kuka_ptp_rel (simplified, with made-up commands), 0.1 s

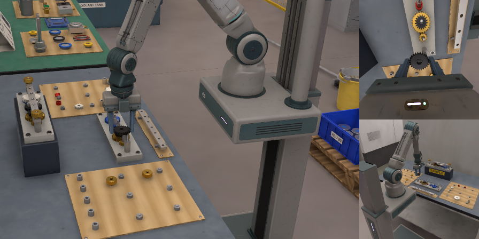R joints 3 36 18 117 -22 30 -58, 496 93 103, 1 0 -100, -100 2 -1, 53. Torso joints 580. Base. Camera 768 1485 870, -28 -84 -46, -96 29 5

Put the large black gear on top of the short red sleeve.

PTP_REL {A1 3.37, A2 -0.46, A3 0.16, A4 0.90, A5 -0.19, A6 -0.41, A7 -2.91}
GRIP(42.8)
